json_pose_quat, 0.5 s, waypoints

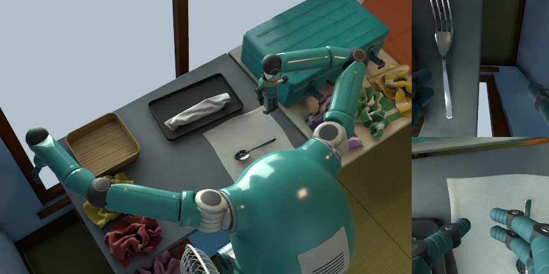R 406 -216 882, -3 1 -100, -100 2 3, 22, tips 0 -20 146, 12 19 147, -12 19 147. L 585 574 834, 0 0 -100, -4 100 0, 110, tips 0 65 146, 12 -63 147, -12 -63 147. Base. Camera -403 595 2466, 43 -29 -85, -53 -85 2
{"right": {"position": [0.406, -0.216, 0.882], "rotation": [0.009, 0.701, -0.713, -0.012], "gripper": 0.022, "thumb": [0.000, -0.020, 0.146], "index": [0.012, 0.019, 0.147], "middle": [-0.012, 0.019, 0.147]}, "left": {"position": [0.585, 0.574, 0.834], "rotation": [0.001, -0.018, 1.000, 0.001], "gripper": 0.110, "thumb": [0.000, 0.065, 0.146], "index": [0.012, -0.063, 0.147], "middle": [-0.012, -0.063, 0.147]}, "base": [0.000, 0.000, 0.000]}

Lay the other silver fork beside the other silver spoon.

{"right": {"position": [0.405, -0.216, 0.882]}, "left": {"position": [0.586, 0.570, 0.799], "rotation": [0.002, -0.018, 1.000, 0.001], "index": [0.012, -0.063, 0.146]}}
